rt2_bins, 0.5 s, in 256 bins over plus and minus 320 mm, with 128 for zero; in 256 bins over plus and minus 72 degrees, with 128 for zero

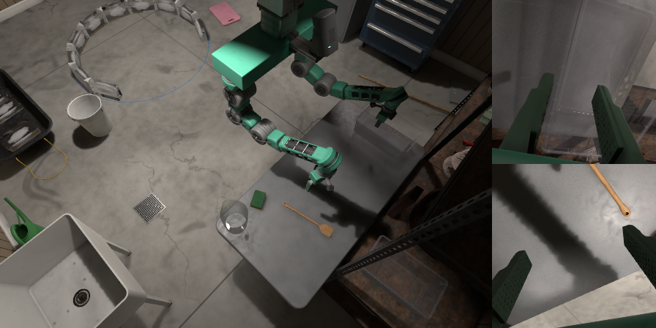R 503 -215 984, 1 0 -100, -27 -96 0, 104. L 505 334 934, 0 9 -100, -1 100 9, 42. Base. Camera 675 -822 2233, -35 31 -88, 70 71 -2

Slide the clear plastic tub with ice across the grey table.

0 127 128 128 128 129 127 0 130 125 127 128 128 128 152 128 128 128
